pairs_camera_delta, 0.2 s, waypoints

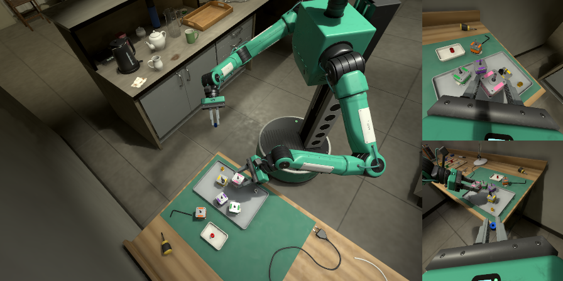R 20 -84 983, 11 99 -2, -99 11 4, 15. L 120 169 888, -74 50 46, -18 -80 57, 54. Camera 1735, -10 -57 -81

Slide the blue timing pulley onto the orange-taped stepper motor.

R: position x=+0 y=+0 z=+0 rotation rx=+0.2 ry=+0.5 rz=+0.2 grip=-15 | L: position x=+14 y=+46 z=+25 rotation rx=-0.3 ry=-0.8 rz=-1.0 grip=-10
